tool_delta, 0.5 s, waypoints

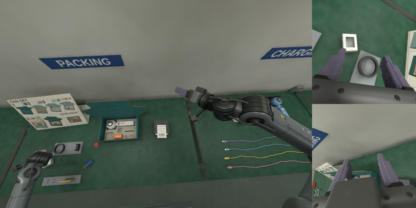R 132 448 289, -54 50 68, 78 61 17, 54. L -740 762 -19, -67 74 2, -23 -23 95, 72. Base. Camera 899, 0 90 44, 100 0 0

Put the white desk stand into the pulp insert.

R500500500 L532478565524489484500
